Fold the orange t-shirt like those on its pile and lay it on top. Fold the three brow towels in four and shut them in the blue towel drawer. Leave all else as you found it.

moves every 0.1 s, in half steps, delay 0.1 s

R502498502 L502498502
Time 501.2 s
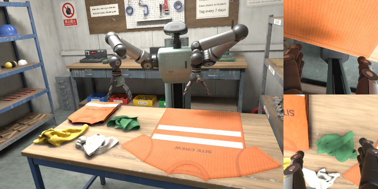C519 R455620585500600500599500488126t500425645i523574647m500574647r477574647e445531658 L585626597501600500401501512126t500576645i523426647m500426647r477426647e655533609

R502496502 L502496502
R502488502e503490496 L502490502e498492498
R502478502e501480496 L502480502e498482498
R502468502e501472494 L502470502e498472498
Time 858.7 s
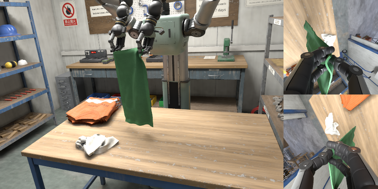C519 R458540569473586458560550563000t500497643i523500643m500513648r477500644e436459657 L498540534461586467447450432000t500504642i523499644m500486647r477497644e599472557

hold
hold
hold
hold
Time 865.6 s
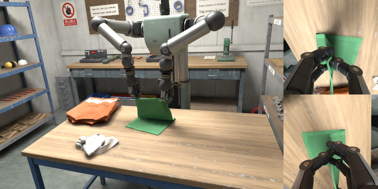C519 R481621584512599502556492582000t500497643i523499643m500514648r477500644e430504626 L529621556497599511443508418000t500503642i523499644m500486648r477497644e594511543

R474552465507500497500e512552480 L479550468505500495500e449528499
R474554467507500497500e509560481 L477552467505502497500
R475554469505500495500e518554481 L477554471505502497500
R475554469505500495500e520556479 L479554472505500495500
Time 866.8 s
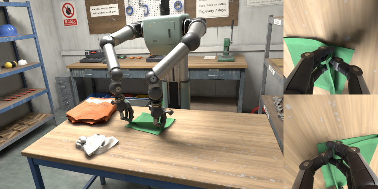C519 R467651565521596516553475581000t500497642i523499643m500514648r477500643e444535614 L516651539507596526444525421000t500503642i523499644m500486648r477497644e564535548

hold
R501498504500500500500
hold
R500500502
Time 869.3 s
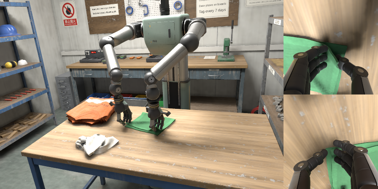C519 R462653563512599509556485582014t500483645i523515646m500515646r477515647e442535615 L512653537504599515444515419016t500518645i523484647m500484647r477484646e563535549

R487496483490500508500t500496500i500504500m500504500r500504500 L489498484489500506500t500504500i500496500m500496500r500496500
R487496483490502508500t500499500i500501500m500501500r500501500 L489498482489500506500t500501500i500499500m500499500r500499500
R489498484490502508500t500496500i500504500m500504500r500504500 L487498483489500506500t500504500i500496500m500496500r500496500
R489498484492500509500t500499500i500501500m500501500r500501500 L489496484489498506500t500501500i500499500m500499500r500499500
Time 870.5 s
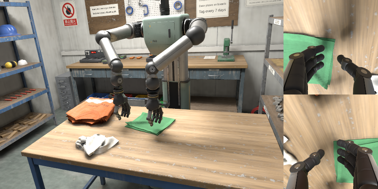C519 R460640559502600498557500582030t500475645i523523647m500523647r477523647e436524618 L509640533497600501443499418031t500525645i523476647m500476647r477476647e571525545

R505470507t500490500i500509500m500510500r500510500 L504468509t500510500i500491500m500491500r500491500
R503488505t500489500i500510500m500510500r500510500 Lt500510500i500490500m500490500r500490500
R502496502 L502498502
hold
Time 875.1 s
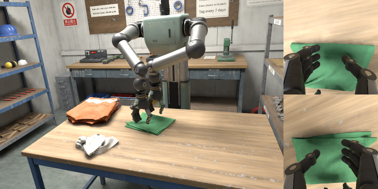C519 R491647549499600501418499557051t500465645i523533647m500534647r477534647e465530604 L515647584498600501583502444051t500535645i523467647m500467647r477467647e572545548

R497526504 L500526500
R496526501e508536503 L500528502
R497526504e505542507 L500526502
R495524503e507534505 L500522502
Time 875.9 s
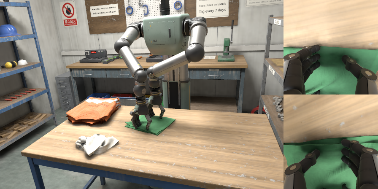C519 R490656550499600501418499557051t500465645i523533647m500533646r477533647e467540605 L514655583498600500583502444051t500536645i523467647m500467647r477467646e571550550

Rt500501500i500499500m500499500r500499500 Lt500498499i500501500m500501500r500501500
hold
Rt500506499i500497500m500497500r500497500 Lt500493500i500503500m500503500r500503500
Rt500512498i500494499m500494499r500494499 Lt500488498i500506499m500506499r500505499
Rt500514497i500493499m500493499r500492499 Lt500486498i500507499m500507499r500507499
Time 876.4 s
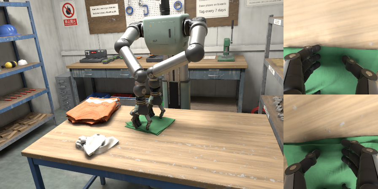C519 R490656550499600501418499557049t500467645i523532647m500533646r477533647e467540605 L514656584498600501583502444048t500534644i523468647m500468646r477468646e571550550

Rt500513497i500493499m500493499r500492499 Lt500487497i500507498m500507499r500507499
Rt500510497i500493499m500493499r500492499 Lt500490498i500506499m500507499r500507499
Rt500508498i500494499m500493499r500493499 Lt500492499i500506500m500507500r500507500
Rt500506499i500494499m500494499r500493499 Lt500494499i500505500m500506500r500506500
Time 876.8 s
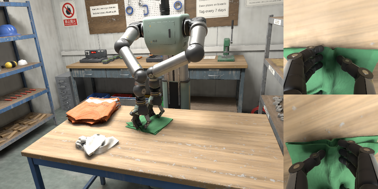C519 R490656549499600501418498557028t500480642i523524645m500526645r477525645e467540605 L514656584498600501583502444028t500521642i523476645m500475645r477475645e571550550

Rt500505500m500495500 Lt500494499i500505500m500506500r500506500
Rt500505500i500496500m500495500r500495500 Lt500495499i500505499m500506499r500505499
Rt500505500i500496500m500495500r500495500 Lt500495499m500506499r500505499
Ri500496500m500495500 Lt500495500i500504500r500505500
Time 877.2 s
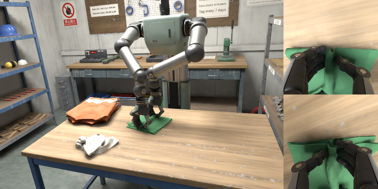C519 R490656550499600501418498557018t500485642i523519645m500521645r477520645e467540605 L514656584498600501583502444018t500516641i523482645m500480645r477481645e571550550

Rt500505499i500496500m500495500r500495500 Li500503500m500504500
Rt500505499i500496500m500495500r500495500 Lt500496500i500503500m500505500r500504500
Rt500505499i500496500m500494500 Lt500495499i500503500m500505500r500504500
Rt500505499m500494499r500496499 Li500503500m500506500r500504500
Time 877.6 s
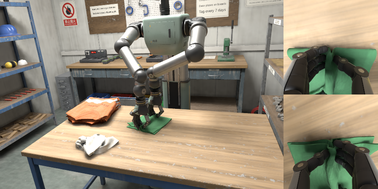C519 R490656550499600501418498557013t500488642i523515645m500518646r477516645e467540605 L514656584498600501583502444013t500513642i523485645m500483645r477484645e571550550

Ri500497499r500496499 Lt500495499i500503500m500506499r500504500
Rt500506498i500497499m500493498r500496499 Lt500495499m500507499
Rr500496499 Li500503499r500504499
Lt500494498i500503499m500507498r500504499
Ri500498500 Lr500505499
Lm500507498
Lt500494498
Rm500492499r500496500 Lm500507498
hold
Rt500506498 Li500503500
Ri500498500m500492498r500496499
R502498502 L504500499
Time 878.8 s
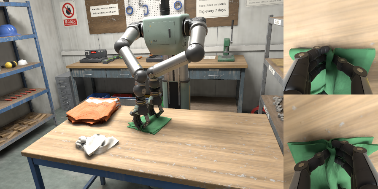C519 R490656550499600501418498557011t500489642i523511645m500517647r477513646e467540605 L514656584498600501583502444010t500511642i523489645m500484646r477487645e571550550

R502486502t500507498 L504488499498502498500t500494498m500508498
R500470502498502500500m500492498r500496499 L504472501
R498456502498504500500i500498500m500492498r500496499 L502458502498502498500t500494498r500503499e493472493
R499448504498504498500t500507498m500491498r500496499 L502450502500504498500m500508498r500503499e494464491
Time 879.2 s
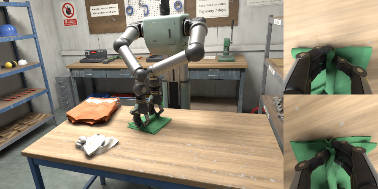C519 R490653549499600500418499557009t500490642i523510645m500517647r477512646e465538605 L514653583499600500582501443009t500511642i523490645m500484646r477489645e571549550

R499444504i500498499 L501446504t500493498i500503499
R497448504500504500500i500498499r500495498 L502448502498504500500r500503499
R497454504500504500500t500508497i500497499m500490497 L502454500498504500500e491456492
R497458506500508500500 L504458503500508498500m500509497r500504499e487450494
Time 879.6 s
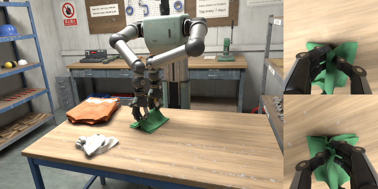C519 R490642550499600500419500559009t500490643i523509645m500517647r477512646e460530605 L515642583499600500581500441008t500511643i523490645m500484647r477489645e571541548

R494464513500522498500 L507464505500520498500t500493497i500503499e493458495
R491468525500532498500 L511470508500532500500
R489470541500536500500 L518472511500536502500
R488472553500536500500 L524472514500536500500
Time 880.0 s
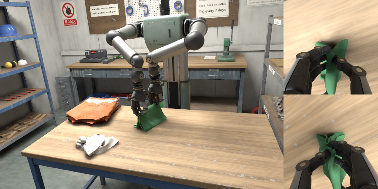C519 R489634552500600500429500570009t500490643i523508644m500516647r477511646e454526607 L516634584500600500571500430008t500510643i523491645m500485647r477490645e570532546

R487474563502536498500 L525472517498536500500
R488476567502536498500 L525476517498536500500
R487478571500536498500r500495499 L523480516500536502500
R491484572500536498500 L522484514500536502500
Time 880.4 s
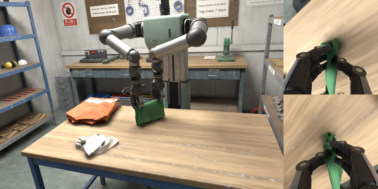C519 R486629565501600500451500587008t500490643i523507644m500516647r477511645e442524614 L521629587499600499550500413008t500510643i523491645m500485647r477491645e572528545

R496488566502536498500 L518488511500536500500
R501494563502534500500t500508497 L515492509500534500500e502486500
R504498558500534500500r500495498 L509498506500534500500
R506500558500534498500m500491497 L505500505500534502500
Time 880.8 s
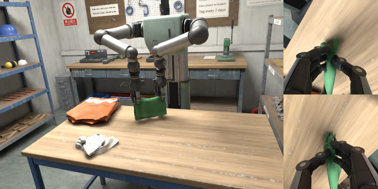C519 R485626579501600500475500597007t500491643i523507644m500515647r477511646e432524622 L525626589498600500525500403008t500510643i523491645m500485647r477491645e575525544

R507502562502534498500i500498500m500490497 L503500505500534502500
R509502563502534498500e482506519 L503502505500532502500
R510500559500532500500t500508497e485488514 L504502503500532500500
R508502556500532500500r500495498e488488512 L504502503500534500500
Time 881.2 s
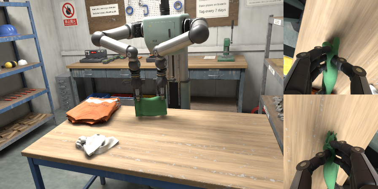C519 R486627592502600500501500600007t500491643i523507645m500515647r477510646e427527627 L526627590497600500500500400007t500510643i523491645m500485647r477491645e575525544

R507502552500534498500t500509496e487500516 L502502502500534502500
R506502546500534498500i500498499 L502502502500532502500
R505502538500532498500 L502500502500532502500
R506500525500526498500 L502500502500528502500
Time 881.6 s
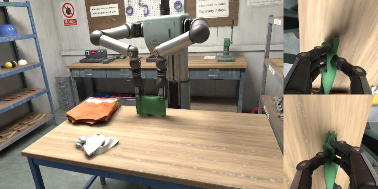C519 R487627603503600499526500597006t500491643i523507645m500515647r477510646e424526630 L526627590497600501475500403007t500510643i523491645m500485647r477491645e576524544

R502500513500516500500 L502500502500516500500
hold
R502498502 L502498500
hold
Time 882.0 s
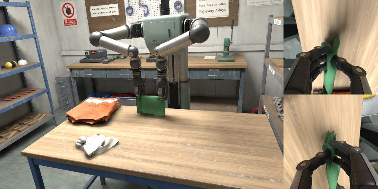C519 R487628606503600499538500593006t500491643i523507645m500515647r477510646e423527631 L526628590497600502462500407007t500510643i523491645m500485647r477491645e576524544

hold
hold
hold
hold
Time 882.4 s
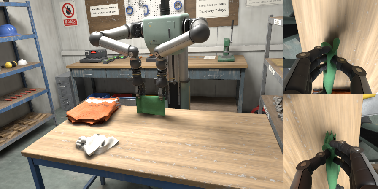C519 R488627606503600499538500593006t500491643i523507645m500515647r477510646e423527631 L526628590497600502462500407007t500510643i523491645m500485647r477491645e576524544

hold
hold
hold
hold
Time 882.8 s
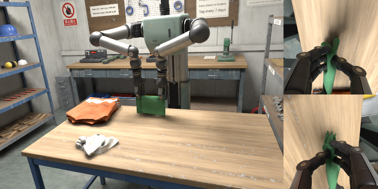C519 R488627606503600499538500593006t500491643i523507645m500515647r477510646e423527631 L526628590497600502462500407007t500510643i523491645m500485647r477491645e576524544

hold
hold
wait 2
R498504498511500496500 L500504498509500496500
R497510493522500492500 L499510494520502491500
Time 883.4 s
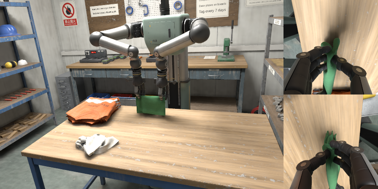C519 R488627606503600499538500593006t500491643i523507645m500515647r477510646e423527631 L526628590497600502462500407007t500510643i523491645m500485647r477491645e576524544

R496516489526500489500 L496516489526502491500
R496520487526500489500 L494518487526502491500
R496522487524498490500 L494520487526500491500t500493497
R494522487524498490500e528502469 L495522485526500491500
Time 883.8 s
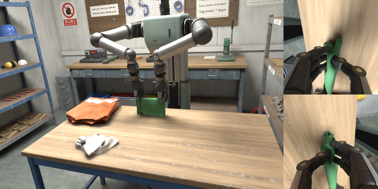C519 R487631604510598517537481591006t500491643i523507645m500515648r477510646e425529630 L526631588504598519462519409007t500510642i523491645m500485647r477491645e579527543

R491524482520500491500e531492465 L493524481522502492500
R489526472516500493500e532500469 L491528474516502493500
R486528467513500494500m500490496 L488530467513500494500m500509497
R484532463515500495500 L484532463513500494500
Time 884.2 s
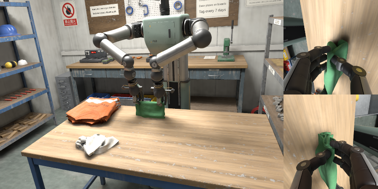C519 R485636599516594532534465587006t500492643i523507645m500515648r477510646e431530623 L524636583510593534463536414007t500509642i523491645m500485647r477491645e578531544

R484532463513500494500 L484532463513500494500
R486530463513500496500 L486530463513500494500
R486526465509500497500 L488526467
R487524469 L487522469502500498500t500494498
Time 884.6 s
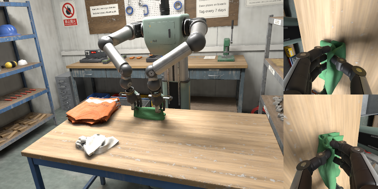C519 R482643591520589542532454583006t500492642i523507645m500515648r477510646e441535616 L521644575515589544465546418007t500509642i523491645m500485647r477490645e571536546

R487522471500500500500 L487522471502500500500
R487522471502500500500 L487522471
R489522474 L489520474500500500500
R490520476 L491518474502500498500i500503499
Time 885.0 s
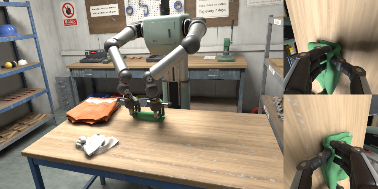C519 R479649584521587544532452581006t500492642i523507645m500515648r477510646e451539611 L518649568515588546466548419007t500509642i523491645m500484647r477490645e564539549

R491514482500500498500 L491514480
R494508489502498498500 L494510489
R497502495 L499504496
L500500500
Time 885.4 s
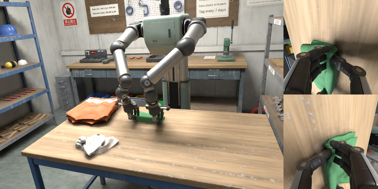C519 R477652579521587545531450581006t500492642i523507645m500515648r477510646e461544608 L515652563516587547466550420007t500509642i523491645m500484647r477490645e558541552

R501498504
hold
hold
R499500504496502501500t500504499i500499500m500491497r500496499 L500498500496500501500
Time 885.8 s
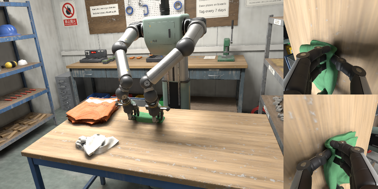C519 R477652578521587545531450581006t500492642i523507645m500515648r477510646e462544607 L515653563516587547466549420007t500509642i523491645m500484647r477490645e558542552

R498498502491502503500t500498501i500503501m500495498r500501500 L500496498491500503500
R498496500489500504500t500492503i500507502m500499499r500504501 L498496498491500504500t500497499i500501499m500507497r500502499
R498496498489500506500t500493502i500506501m500498499r500503501 L498498498491500504500t500503502i500497501m500504499r500498501
R498496498489500504500t500491502i500509501m500501499r500506501 L501498496489500504500t500510502i500491501m500498499r500492501
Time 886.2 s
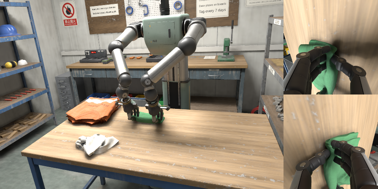C519 R476653578519590540532456584010t500488644i523511646m500515647r477513646e457542609 L515652562514590542465544417007t500510642i523490645m500484647r477490645e560540551

R498496498489500504500t500495501i500503500m500499499r500501500 L500496498489500504500t500507502i500495501m500501499r500495501
R498496498489500504500t500493500i500504500m500503499r500504500 L498496498489500504500t500510502i500493501m500497500r500493501
R498496498489502504500t500499500i500501500m500501500r500501500 L499498496489500506500t500505501i500498500m500499500r500498500
R498496498489502504500t500497500i500504500m500504500r500504500 L498498498489500506500t500506500i500495500m500495500r500495500
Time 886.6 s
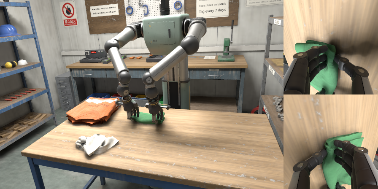C519 R476652576516593532534464587018t500481645i523516647m500516646r477516647e450540611 L514652561511593535464536414017t500518645i523483647m500483647r477483647e564539549

R498498498489500504500t500500499i500501500m500502500r500502500 L498496498489498504500t500501500i500499500m500498500r500499500e505488495
R500498498489500504500t500496500i500504500m500505500r500505500 L498496498489498504500t500504500i500496500m500496500r500496500
R496496497489500506500t500499500i500501500m500501500r500501500 L499498496489500504500t500501500i500498500m500498500r500498500
R496496491487500506500t500496500i500504500m500504500r500504500 L496496489487500506500t500505500i500495500m500495500r500495500
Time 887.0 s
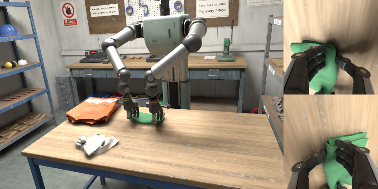C519 R475652575513596525535472589023t500479645i523519647m500520647r477520647e445538614 L514652559507596527463528411025t500522645i523480647m500480647r477480647e567537548

R493496484487500506500t500499500i500501500m500501500r500501500 L493496482487500506500t500501500i500498500m500499500r500498500
R491494480485500505500t500496500i500505500m500504500r500504500 L491494480487500506500t500504500i500496500m500496500r500496500
R492494478485502505500t500499500i500501500m500501500r500501500 L491494480485498505500t500501500i500499500m500499500r500499500
R491496480485502505500t500496500i500504500m500504500r500504500 L491494480485498505500t500505500i500496500m500495500r500496500
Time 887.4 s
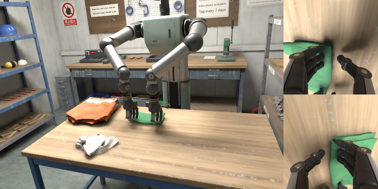C519 R473651571509599514536483592028t500476645i523522647m500522647r477522647e442537616 L512652555503598517462517409031t500525645i523476647m500476647r477476647e568535547

R491492482487500506500t500499500i500501500m500501500r500501500 L493492482487500506500t500501500i500499500m500499500r500499500
R493474493489500504500t500496500i500504500m500504500r500504500 L500476490489500506500t500504500i500496500m500496500r500496500
R495458503491500504500t500499500i500501500m500501500r500501500 L508460499491500504500t500501500i500499500m500499500r500499500
R496450509491500504500t500496500i500504500m500504500r500504500 L512450502491500503500t500505500i500495500m500496500r500496500
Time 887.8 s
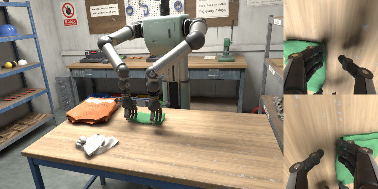C519 R471648568506600505537493592034t500474645i523525647m500525647r477525647e439534617 L511648552499600508462507408037t500528645i523474647m500473647r477474647e571533546

R498448512493500503500t500499500i500501500m500501500r500501500 L511448504491500503500t500501500i500499500m500499500r500499500
R496450511493500503500t500496500i500504500m500504500r500504500 L509450504493500503500t500504500i500496500m500496500r500496500
R496454509493504503500t500493500i500506500m500506500r500506500 L510454502493500503500t500501500i500499500m500499500r500499500
R501472506496516501500t500490500i500509500m500509500r500509500 L518468501t500504500i500496500m500496500r500496500
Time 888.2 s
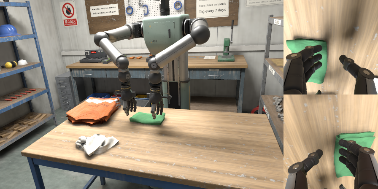C519 R470637570503600500538499593039t500471645i523528647m500528647r477528647e433527621 L513638552497600502462501407042t500531645i523471647m500471647r477471647e576526544

R506492509500530500500t500500499i500499500m500499500r500500499 L525484498t500501500i500499500m500499500r500499500
R508502512502536500500t500499500i500501500m500501500r500501500 L533490498500498498500t500504500i500496500m500496500r500496500
R510502510502538500500t500497500i500503500m500503500r500503500 L539488497t500501500i500499500m500499500r500499500
R514502513502538500500t500493500i500507500m500507500r500507500e502510500 L543486498t500505500i500496500m500496500r500496500e532484494
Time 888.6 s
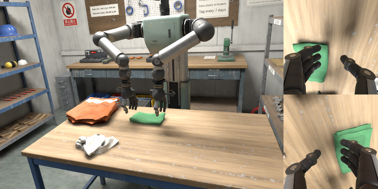C519 R472635571502600499557500582047t500467645i523532647m500531647r477532647e431527623 L519634551497600501463500407047t500533645i523468647m500468647r477468647e582522543

R516502515500538500500t500499500i500501500m500501500r500501500e502512500 L549486499500498498500t500502500i500499500m500499500r500499500
R515504517500538500500t500497500i500502500m500502500r500502500e500510502 L553484497t500503500i500497500m500497500r500497500
R515506519500538500500t500496500i500503500m500503500r500503500e500514502 L558484496i500499500m500499500r500499500
R515504517502536498500 L560484497t500501500
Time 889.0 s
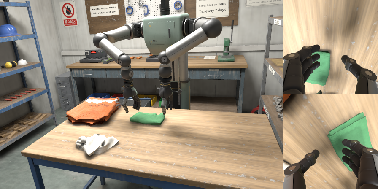C519 R474637574502600498578500562055t500463645i523535647m500535647r477536647e430529624 L530631551498600501464500407052t500535645i523466647m500466647r477466647e591519542

R517502517502536498500t500499500i500501500m500501500r500501500 L560482495498498500500m500501500
R517504517500538500500t500498500i500502500m500502500r500502500 L562482495498498498500i500501500
R517504517500538500500 L562482497t500499500
R517504519502538500500 L560482497r500501500
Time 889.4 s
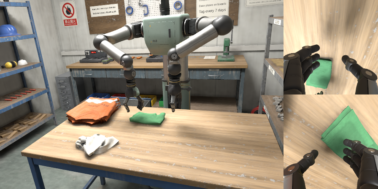C519 R478638577502600499593499538060t500460645i523538647m500538647r477538647e430533625 L543627549498600501465500406052t500536645i523466647m500466647r477466647e604516543

R517504519502538500500m500502500 L560482497500498498500t500498500i500502500m500501500r500502500
R515504517500536500500t500499500i500501500r500501500 L556484496t500497500m500502500
R513504517500536500500 L553484497t500499500
R512504514500538500500 L549484497498498500500t500497500i500502500r500502500
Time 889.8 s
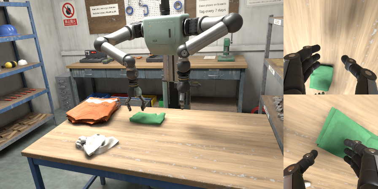C519 R482639581501600499599499510063t500459645i523539647m500540647r477539647e430536625 L555624548499600501466500406050t500534645i523467647m500467647r477467647e618514546

R512502514500538500500t500499500i500501500m500501500r500501500 L547486498t500499500m500501500
R512502514502538498500 L543488500m500501500
R510502512502538498500t500499500e505504497 L535488500500498498500t500499500
R506502509500538500500e506488491 L527490499i500501500m500502500r500501500
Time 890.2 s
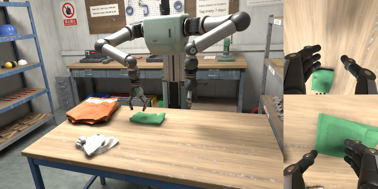C519 R484640583501600500598499481064t500459645i523540647m500540647r477540647e431540626 L565621548499600500467500406047t500533645i523469647m500468647r477469647e629514550

R505500507500534500500e506488491 L520494500m500501500
R501500506500520500500 L510496502
L502496502
R499498504
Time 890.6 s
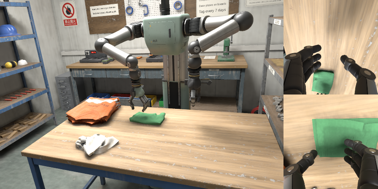C519 R485640584501600500593499462065t500458645i523540647m500540647r477540647e431538625 L569620547499600500467500406046t500533645i523469647m500469647r477469647e633513552

R500498502500500500500
hold
R502500502
R504508503500502500500
